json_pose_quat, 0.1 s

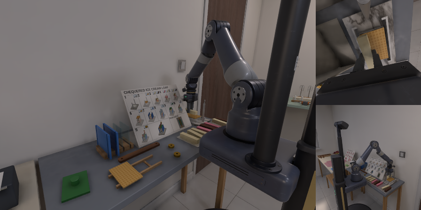R 504 -162 80, -1 0 -100, 10 -99 0, 25. Base. Camera -186 622 385, 78 -57 -25, -59 -81 0
{"arm": {"position": [0.504, -0.162, 0.080], "rotation": [0.001, -0.999, -0.051, 0.004], "gripper": 0.025}, "base": [0.000, 0.000, 0.000]}

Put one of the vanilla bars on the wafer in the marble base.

{"arm": {"position": [0.504, -0.162, 0.069], "rotation": [0.001, -0.999, -0.051, 0.003], "gripper": 0.024}}
